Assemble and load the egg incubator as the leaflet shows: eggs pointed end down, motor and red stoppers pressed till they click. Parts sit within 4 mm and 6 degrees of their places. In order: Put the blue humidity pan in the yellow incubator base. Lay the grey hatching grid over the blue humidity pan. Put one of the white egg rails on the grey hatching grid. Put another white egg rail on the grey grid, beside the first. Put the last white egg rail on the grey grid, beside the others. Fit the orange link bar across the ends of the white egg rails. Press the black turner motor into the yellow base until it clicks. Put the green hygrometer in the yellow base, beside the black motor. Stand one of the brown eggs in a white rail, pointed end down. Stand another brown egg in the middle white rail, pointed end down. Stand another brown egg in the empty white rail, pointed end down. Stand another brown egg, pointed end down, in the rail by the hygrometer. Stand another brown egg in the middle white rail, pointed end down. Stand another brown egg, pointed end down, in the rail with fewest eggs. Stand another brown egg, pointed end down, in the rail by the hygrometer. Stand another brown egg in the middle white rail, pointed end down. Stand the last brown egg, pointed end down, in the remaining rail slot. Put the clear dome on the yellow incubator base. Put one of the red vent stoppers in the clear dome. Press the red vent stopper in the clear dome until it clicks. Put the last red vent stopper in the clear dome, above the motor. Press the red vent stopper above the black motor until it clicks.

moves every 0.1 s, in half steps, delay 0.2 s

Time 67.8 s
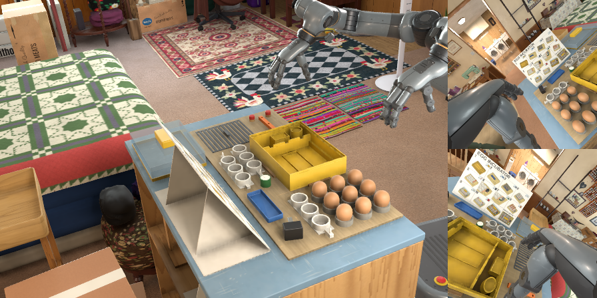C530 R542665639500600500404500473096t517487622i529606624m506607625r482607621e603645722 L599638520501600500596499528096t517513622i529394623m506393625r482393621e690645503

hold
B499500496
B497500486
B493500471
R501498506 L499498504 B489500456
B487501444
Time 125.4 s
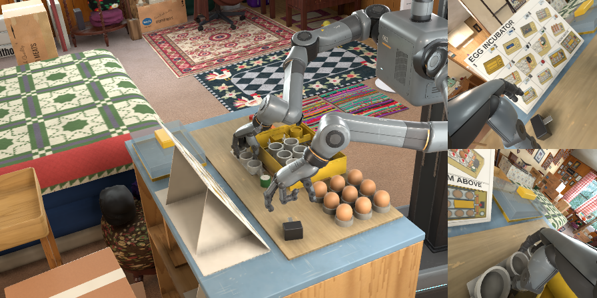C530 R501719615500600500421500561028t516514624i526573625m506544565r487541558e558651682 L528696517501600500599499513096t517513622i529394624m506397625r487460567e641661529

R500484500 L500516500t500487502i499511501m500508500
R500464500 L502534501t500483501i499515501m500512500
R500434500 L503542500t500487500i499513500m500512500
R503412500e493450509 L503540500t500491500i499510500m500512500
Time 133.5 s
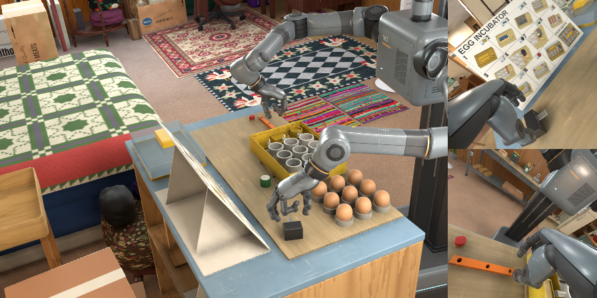C530 R527708664501600500599499512014t517525624i525567625m506544575r487540567e556647725 L529705517500600500599500513060t517491624i527415625m506415624r487460567e642664530

R499506504500498500500
hold
hold
R500510500
R500522500
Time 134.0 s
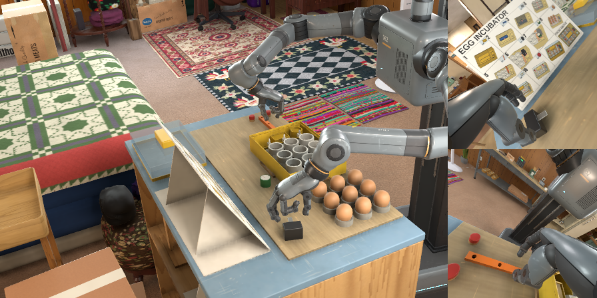C530 R526710666501600500599499514014t517525624i525567625m506544575r487540567e556648725 L529705517500600500599500513060t517491624i527415625m506415624r487460567e642664530

R500534500e499508494
R501538498t500504500i500498501
R501532498499498502500t500506500i500496501
R502524501t500506500i500495500
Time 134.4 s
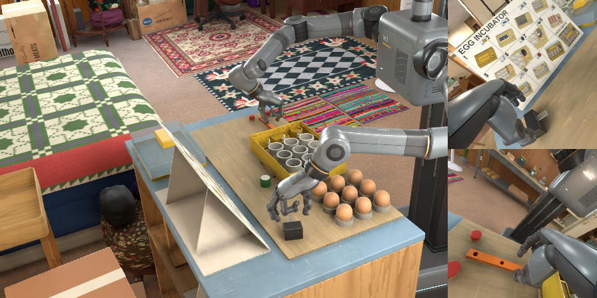C530 R526715666501600501599499514014t517525624i525567625m506544575r487540567e556650724 L529705517500600500599500513060t517491624i527415625m506415624r487460567e642664530

R500512503t500506500i499493500
R500504500t500505500i499493500
Rt500505500i499494500
Rt500502499i500496499
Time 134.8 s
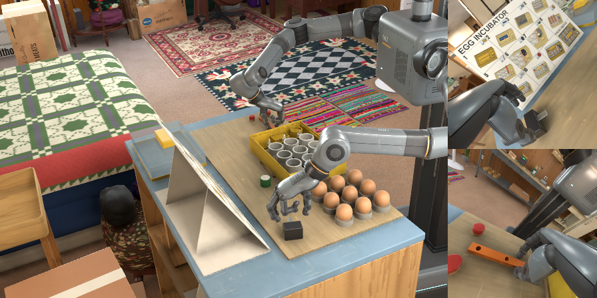C530 R526720666500600500599500515004t517532624i525561625m506544575r487540567e556652724 L529705517500600500599500513060t517491624i527415625m506415624r487460567e642664530

Rt501507497i500492496m500500498r500500499
Rt501512496i499487495m500500497r500500497
Rt502514495i499487494
Ri499487495m500500497r500500497
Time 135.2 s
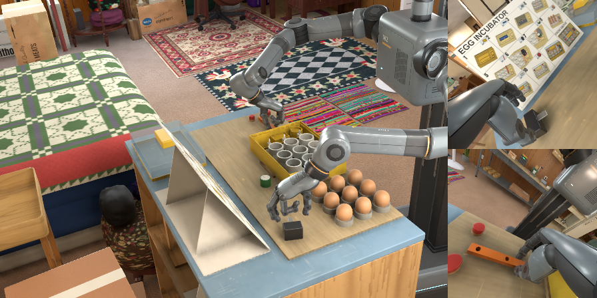C530 R526720665500600500599500515002t516533624i525559625m506544574r487540566e556652724 L529705517500600500599500513060t517491624i527415625m506415624r487460567e642664530

R502496501t503513496m500500497r500500497
R502480501m500500497r500500497
R500460500m500500497r500500497
R500434500
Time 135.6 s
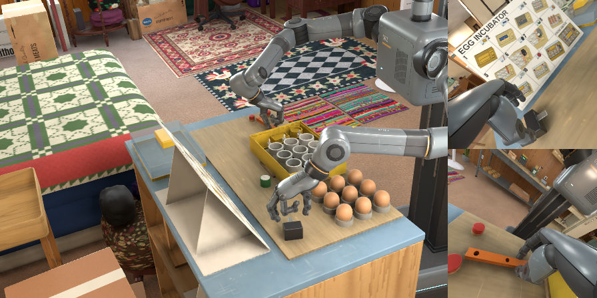C530 R527719666500600500599500515001t515534623i525559625m506544571r487540562e556651724 L529705517500600500599500513060t517491624i527415625m506415624r487460567e642664530

R500416497500502500500m500500497r500500497e498448506
R502428488500510500500e498444496
R500452477501522498500t504513496m500500497r500501498e496466492
R500476467501536498500e496488492
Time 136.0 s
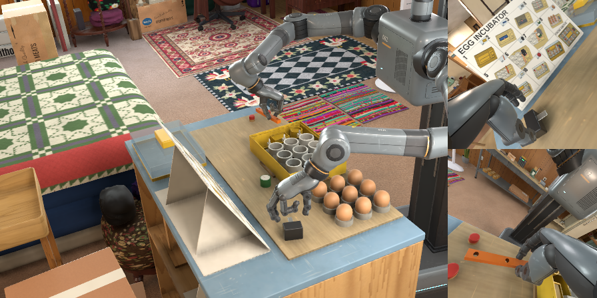C530 R526704665499600500599501514001t515534623i525559625m506544567r487540559e556642725 L529705517500600500599500513060t517491624i527415625m506415624r487460567e642664530

R499488459500548500500m500500497r500501499e497492495
R499496453500552500500
R499496450498552499500
R501498450498554499500m500501499r500501499
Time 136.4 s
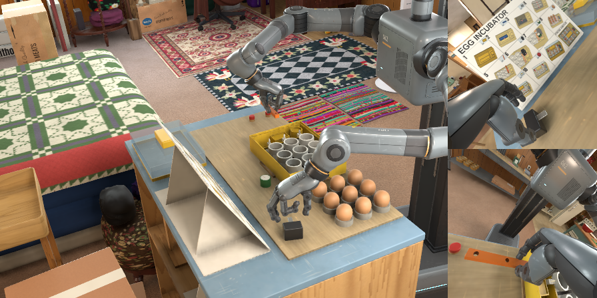C530 R526700657500600501599501485001t516534623i525559625m506544564r487542557e555640724 L529706517500600500599500513060t517491624i527415625m506415624r487460567e642664530

R501500450500554500500
R500500452499552502500
R500500449497554500500
R500500449497554500500
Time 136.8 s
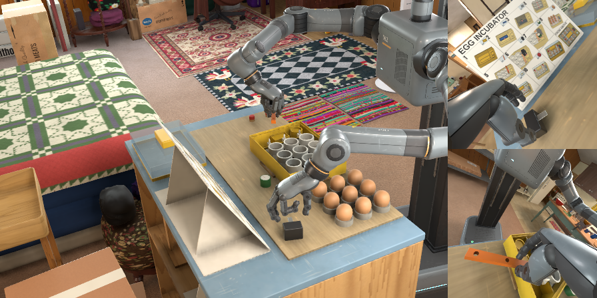C530 R526699646500600501585501448001t516534623i525559625m506545563r486542557e556640725 L529705517500600500599500513060t517491624i527415625m506415624r487460567e642664530

R501500450499554502500
R501500450499554502500
R500500452499552502500
R500500452499552502500
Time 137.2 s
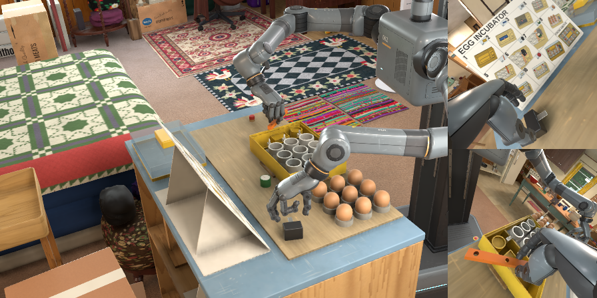C530 R526699635500600501558501418001t516534623i525559625m506545563r486543556e556640727 L529705517500600500599500513060t517491624i527415625m506415624r487460567e642664530

R500500452497550500500e501476498
R501506463497540500500
R501512476499526502500
R500510490500512500500
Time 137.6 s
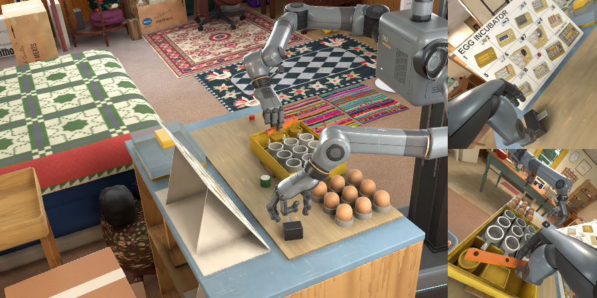C530 R526699625500600501524500403001t516534623i525559625m506545563r486543556e556636726 L529705517500600500599500513060t517491624i527415625m506415624r487460567e642664530

hold
R500500500499500502500t505513496
hold
hold
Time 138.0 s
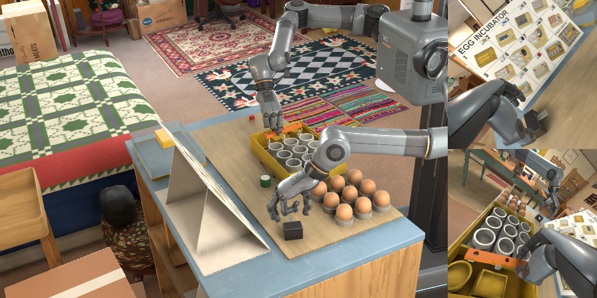C530 R526701623501600501516500401001t516534623i525559625m506545563r486543556e556635725 L529705517500600500599500513060t517491624i527415625m506415624r487460567e642664530

hold
R499502502501504498500
R500504503501508498500
R502506501501508498500
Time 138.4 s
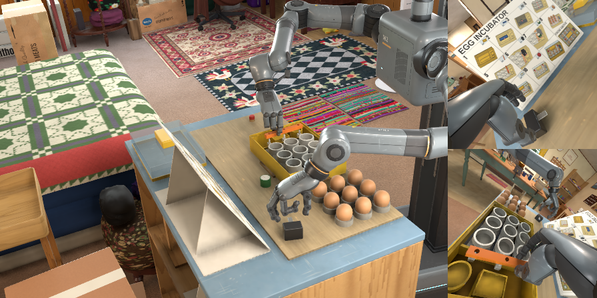C530 R526701623500600500515500401001t517534623i525559625m506545563r486543556e556635725 L529705517500600500599500513060t517491624i527415625m506415624r487460567e642664530

R502506501502508497500
R500504500502508497500
R500504500501508498500
R502508501
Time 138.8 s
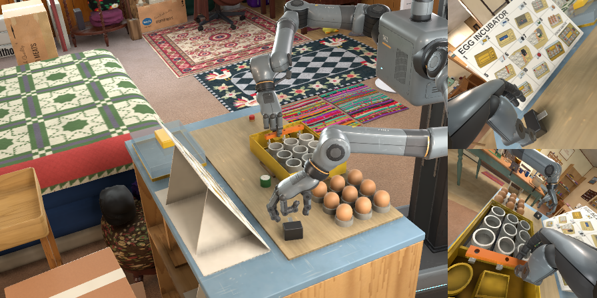C530 R526702623502600502509502400001t517534623i525559625m506545563r486543556e556635726 L529705517500600500599500513060t517491624i527415625m506415624r487460567e642664530

R502510501500502500500
R500510503
R500510500
R500510500
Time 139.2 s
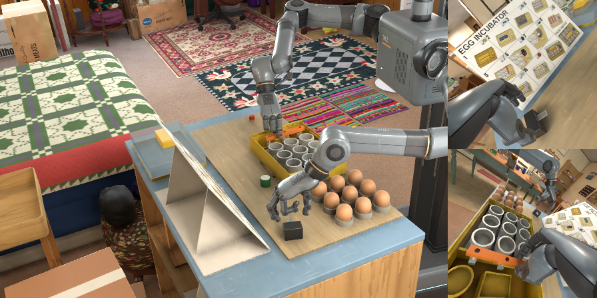C530 R526704623503600502506502400001t517534623i525559625m506545563r486543556e556635726 L529705517500600500599500513060t517491624i527415625m506415624r487460567e642664530

R500512500
R500512500
R502510501
R502510501
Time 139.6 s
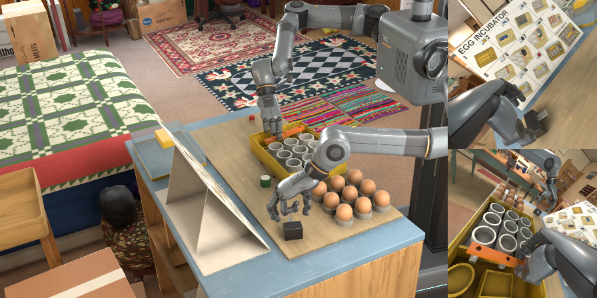C530 R526706623502600502506502400001t517534623i525559625m506545563r486543556e556636726 L529705517500600500599500513060t517491624i527415625m506415624r487460567e642664530

hold
hold
R502502501
R502494501
R500488500
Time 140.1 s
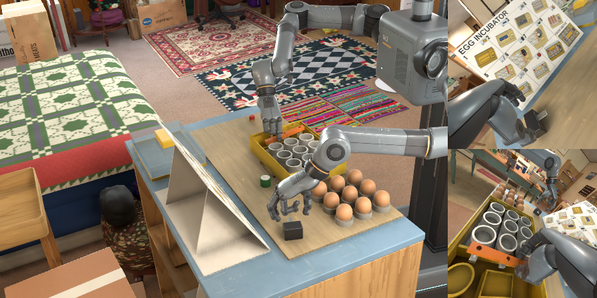C530 R526706623502600502506502400001t517534623i525559625m506545563r486543556e556637726 L529705517500600500599500513060t517491624i527415625m506415624r487460567e642664530

R500482500
hold
R500494500
R500498500
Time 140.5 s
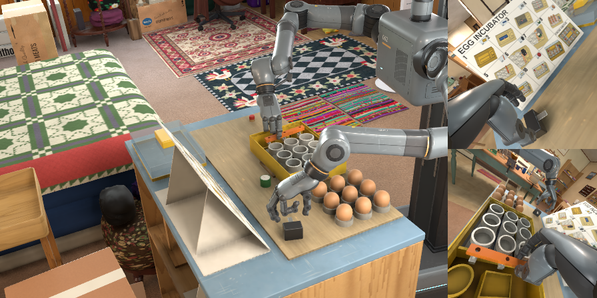C530 R526704623503600502506502400001t517534623i525559625m506545563r486543556e556636726 L529705517500600500599500513060t517491624i527415625m506415624r487460567e642664530

hold
hold
R500498500500498500500
R500498500498494499500
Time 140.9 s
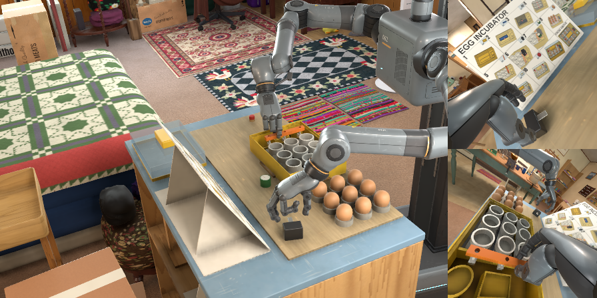C530 R526704623503600502506502400001t517534623i525559625m506545563r486543556e556635726 L529705517500600500599500513060t517491624i527415625m506415624r487460567e642664530

R500502500497494500500
R500506500
R502508501
R502510501
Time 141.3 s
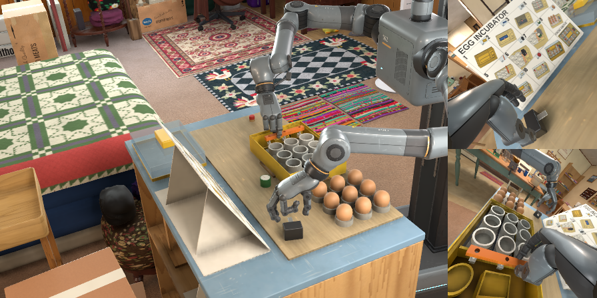C530 R526704623502600501509501400001t517534623i525559625m506545563r486543556e556637726 L529705517500600500599500513060t517491624i527415625m506415624r487460567e642664530

R500510500e500496497
R500510500
R500510500
R502512501
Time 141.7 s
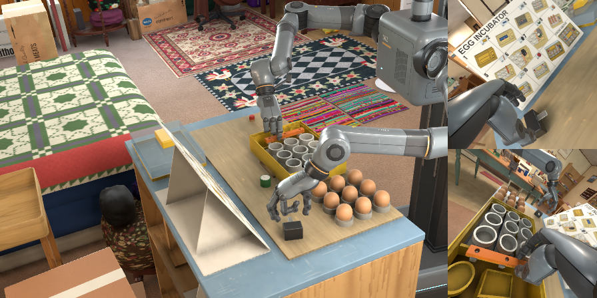C530 R526706623502600501509501400001t517534623i525559625m506545563r486543556e556636726 L529705517500600500599500513060t517491624i527415625m506415624r487460567e642664530

R500506500
hold
hold
R500504500t502510498i499490497 L501512498500502500500
Rt501503499i500497499 L502524497503504500500
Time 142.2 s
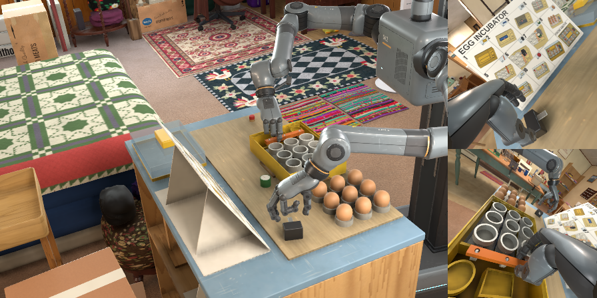C530 R526707623502600501509501400001t517534623i525559625m506545563r486543556e556637725 L529705517500600500599500513060t517491624i527415625m506415624r487460567e642664530

Rt500499500i500501500 L502536497503504500500
Rt500499500i500501500 L500540497500504500500t500498500i500503500m500503500
R500504500t500498500i500502500 L500536500t500496500i500505500m500505500
R500500500t500498500i500502500 L500528500
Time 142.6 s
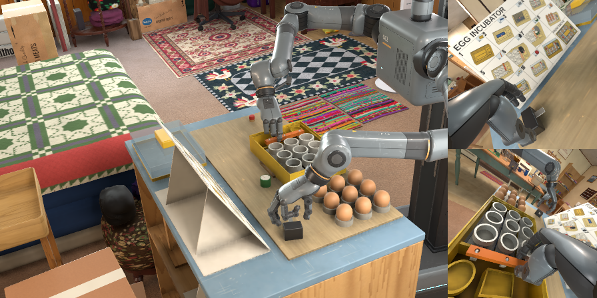C530 R526708623502600501509501400004t516532623i525560625m506545563r486543556e556637725 L529711517500600501599500510060t517491624i527415625m506415624r487460567e642667531

R502484501t500497500i500503500 L500514500t500496500i500505500m500505500
R501466506m500500501r500500501 Lt500496500i500505500m500505500
R496454525500504500500i500502500m500499505r500499505 Lt500496500i500505500m500505500
R491450549500510500500t501499500m500500506 Lt500501500i500505500m500505500
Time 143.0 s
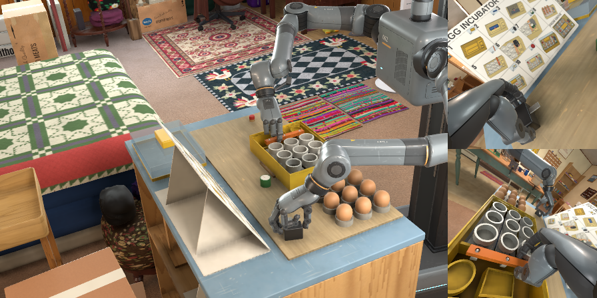C530 R526706623502600501509501400007t516530623i525563625m506545563r486543556e556636726 L529716517500600501600500510050t517487624i526421625m506421625r487460567e642668531

R486452576500516500500m500500506r500499505 Lt500497500i500502500m500501500
R482458593502520501500m500500506r500499505e538464574 Lt500488499i500504500m500504499r500500498
R482462600502520501500m500500505r500499505 Lt501479497i500507499m500506498r500500497
R482462600502520501500m500499504 Lt502479497i499508499m500508498
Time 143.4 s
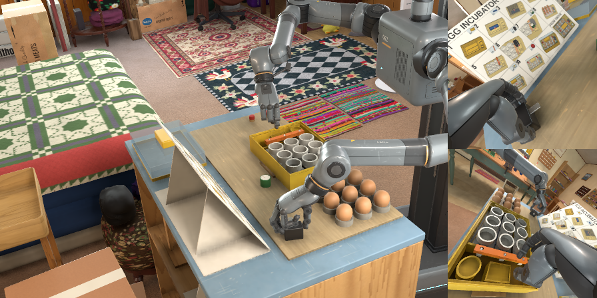C530 R524696636502600501500501400009t517529623i525564625m506545569r487541562e562630740 L529716517500600501600500510048t517488624i526424625m506424625r487460567e642668531

R482464603500522500500m500500503 Lt502479496i499512498m500511497r500500497
R480464602500522500500 Lm500512497r500500497
R481466595502520501500m500500501e554478551
R485470583502516501500e549480539 Lm500511497r500500497
